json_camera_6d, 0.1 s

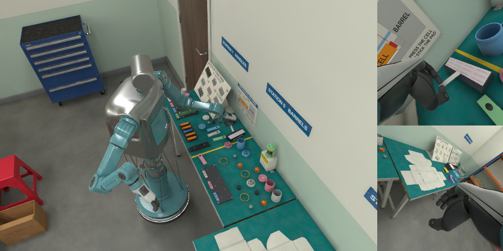R -178 382 1337, 8 70 71, 74 44 -51, 38, tips 15 20 125, 21 73 125, 4 73 125. L 313 3 2042, 7 66 75, -98 20 -9, 2, tips 18 -34 106, 19 -56 109, 6 -44 64. Base. Camera 1536, -7 -70 -71
{"right": {"position": [-0.178, 0.382, 1.337], "rotation": [0.672, -0.565, 0.479, 0.736, 0.440, -0.515], "gripper": 0.038, "thumb": [0.015, 0.020, 0.125], "index": [0.021, 0.073, 0.125], "middle": [0.004, 0.073, 0.125]}, "left": {"position": [0.313, 0.003, 2.042], "rotation": [0.207, 0.722, -0.661, -0.976, 0.199, -0.088], "gripper": 0.002, "thumb": [0.018, -0.034, 0.106], "index": [0.019, -0.056, 0.109], "middle": [0.006, -0.044, 0.064]}, "base": [0.000, 0.000, 0.000]}

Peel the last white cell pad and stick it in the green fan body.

{"right": {"position": [-0.178, 0.382, 1.338], "rotation": [0.672, -0.565, 0.479, 0.736, 0.440, -0.515], "gripper": 0.038, "thumb": [0.015, 0.020, 0.125], "index": [0.021, 0.073, 0.125], "middle": [0.004, 0.074, 0.125]}, "left": {"position": [0.270, -0.007, 2.055], "rotation": [0.044, 0.758, -0.650, -0.996, 0.080, 0.027], "gripper": 0.000, "thumb": [0.018, -0.036, 0.105], "index": [0.020, -0.051, 0.106], "middle": [0.006, -0.044, 0.064]}, "base": [0.000, 0.000, 0.000]}
